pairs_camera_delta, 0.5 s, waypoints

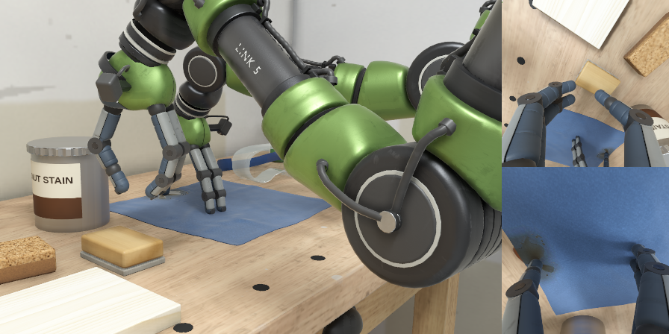R -107 48 940, -1 98 20, 67 15 -73, 126, tips 0 -75 146, 12 74 147, -12 75 146. L -131 18 642, -2 98 19, -96 -7 26, 28, tips 0 23 145, 12 -22 146, -12 -22 146. Camera 247, 2 -98 -19

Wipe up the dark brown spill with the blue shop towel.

R: position x=-34 y=+1 z=+22 rotation rx=-0.5 ry=+0.1 rz=-0.4 thumb thumb_x=+0 thumb_y=-1 thumb_z=-1 index index_x=+0 index_y=-2 index_z=+1 middle middle_x=+0 middle_y=-1 middle_z=+0 | L: position x=+10 y=+5 z=+18 rotation rx=-0.1 ry=+2.2 rz=+0.4 grip=+1 thumb thumb_x=+0 thumb_y=+0 thumb_z=+0 index index_x=+0 index_y=+0 index_z=+0 middle middle_x=+0 middle_y=+0 middle_z=+0
